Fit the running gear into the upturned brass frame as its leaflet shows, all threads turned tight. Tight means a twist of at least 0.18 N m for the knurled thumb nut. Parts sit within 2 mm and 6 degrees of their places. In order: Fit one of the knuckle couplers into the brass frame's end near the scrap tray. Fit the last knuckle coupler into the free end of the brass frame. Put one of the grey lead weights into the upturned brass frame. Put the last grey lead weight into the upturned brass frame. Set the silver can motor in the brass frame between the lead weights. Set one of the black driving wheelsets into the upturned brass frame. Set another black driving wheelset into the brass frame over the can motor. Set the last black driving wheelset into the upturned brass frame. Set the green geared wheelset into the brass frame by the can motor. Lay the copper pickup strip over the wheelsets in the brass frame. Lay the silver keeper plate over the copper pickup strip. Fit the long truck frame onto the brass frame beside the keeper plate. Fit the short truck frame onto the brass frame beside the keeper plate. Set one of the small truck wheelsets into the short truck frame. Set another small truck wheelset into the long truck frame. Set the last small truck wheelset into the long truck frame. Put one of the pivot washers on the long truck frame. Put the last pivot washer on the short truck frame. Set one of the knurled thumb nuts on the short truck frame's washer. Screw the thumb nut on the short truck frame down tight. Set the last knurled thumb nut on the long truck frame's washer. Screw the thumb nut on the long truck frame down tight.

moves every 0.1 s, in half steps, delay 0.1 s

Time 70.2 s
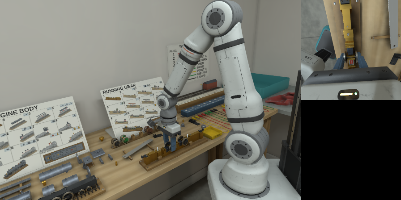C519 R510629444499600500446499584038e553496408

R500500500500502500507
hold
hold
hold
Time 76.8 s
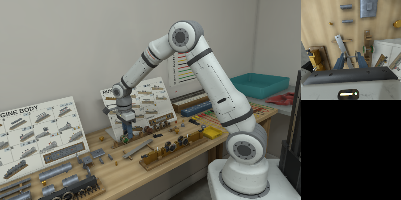C519 R467616456499600500446499584038e532504416

R603500450
R602500450
R600498451
R592498453
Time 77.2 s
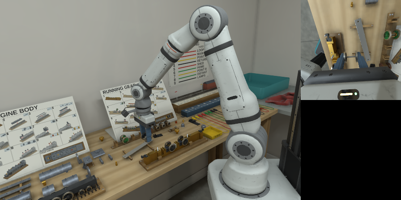C519 R489617446499600500446499584038e548497407

R581500459
R555508474
R529516486
R509520495
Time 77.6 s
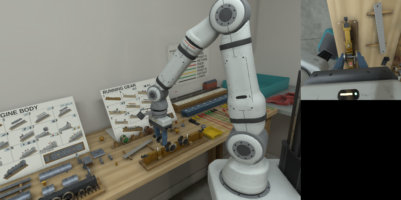C519 R502618439499600500446499584038e556494402

R502518499
R500510500
R500504500
hold
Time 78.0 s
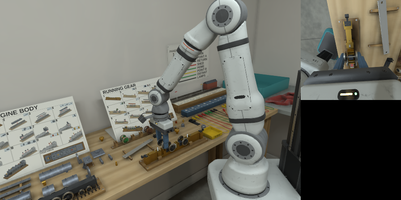C519 R502621439500600500446500584038e555495403

hold
R500510500
R500518500
R500524500
R500522500
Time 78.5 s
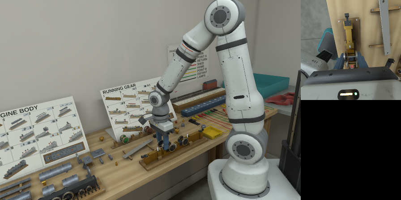C519 R502624439500600500446500584038e552496405

R500520500
R500514500
R500508500
R500504500
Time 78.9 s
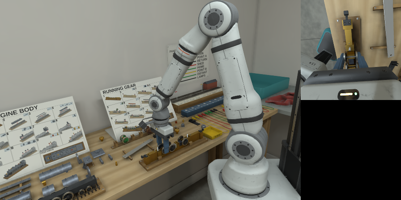C519 R502628439500600500446500584038e550496406

hold
hold
hold
R500500500500502500510
R500500500500502500507
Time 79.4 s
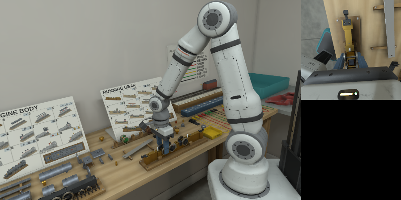C519 R502628439500600500447500585038e549496407

hold
hold
hold
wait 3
R500488500500500500505
